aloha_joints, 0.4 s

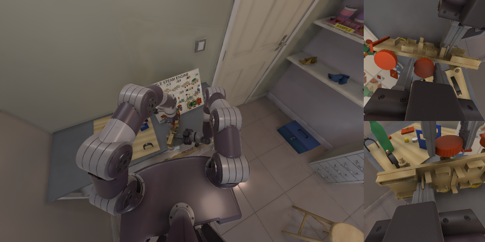R joints 8 65 30 111 -63 -75 -26, 360 -39 65, 40 81 -42, 89 -45 0, 4. L joints -31 28 41 75 -1 35 -84, 422 -28 134, 0 1 -100, -90 44 0, 43. Torso joints 796. Base. Camera 10 -14 836, 51 -10 -85, -19 -98 0
[-0.543, 0.497, 0.722, 1.313, -0.011, 0.609, -1.469, 0.45, 0.146, 1.135, 0.523, 1.945, -1.097, -1.317, -0.451, 0.04, 0.796, 0.000, 0.000, 0.000]

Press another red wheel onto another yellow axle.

[-0.542, 0.521, 0.728, 1.302, -0.012, 0.593, -1.469, 0.35, 0.147, 1.135, 0.523, 1.944, -1.099, -1.319, -0.453, 0.00, 0.796, 0.000, 0.000, 0.000]
